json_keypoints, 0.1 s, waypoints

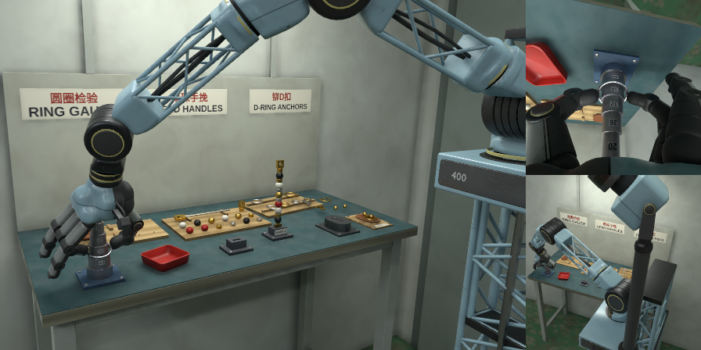R 846 -386 887, 6 -37 -93, 98 18 0, 44, tips 0 -36 159, 30 95 176, 0 32 160, -30 95 176. Base. Camera 974 553 1257, -47 -86 -22, -88 48 3
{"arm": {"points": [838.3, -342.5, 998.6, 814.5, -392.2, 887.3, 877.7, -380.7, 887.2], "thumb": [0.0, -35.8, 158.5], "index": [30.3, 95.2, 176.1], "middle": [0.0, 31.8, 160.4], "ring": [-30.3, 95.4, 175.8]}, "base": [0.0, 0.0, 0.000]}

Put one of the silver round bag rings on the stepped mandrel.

{"arm": {"points": [837.8, -339.4, 996.4, 821.3, -387.9, 885.1, 870.0, -379.1, 885.0], "thumb": [0.0, -32.4, 157.0], "index": [30.3, 95.3, 176.0], "middle": [0.0, 25.7, 158.3], "ring": [-30.3, 95.1, 176.0]}, "base": [0.0, 0.0, -0.001]}
